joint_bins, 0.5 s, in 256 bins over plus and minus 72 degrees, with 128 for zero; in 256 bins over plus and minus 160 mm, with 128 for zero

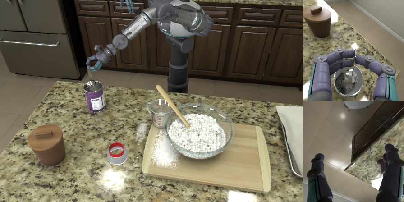R joints 159 19 51 93 -28 -88 -42, 275 -86 328, 0 0 -100, 0 100 0, 83, tips 0 -50 96, 8 49 97, -8 49 97. L joints 124 -8 -2 62 -28 3 134, 593 132 228, 90 -7 -43, 0 -99 16, 0, tips 0 6 84, 8 -3 85, -8 -3 85. Torso joints 405. Camera 882 1056 843, -41 -64 -65, -83 56 -3

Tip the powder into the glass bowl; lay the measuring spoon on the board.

128 128 128 128 128 128 128 255 128 128 128 128 128 128 128 128 128 112 180 187 129 89 131 140 0 128 128 128 128 128 128 128 128 128 128
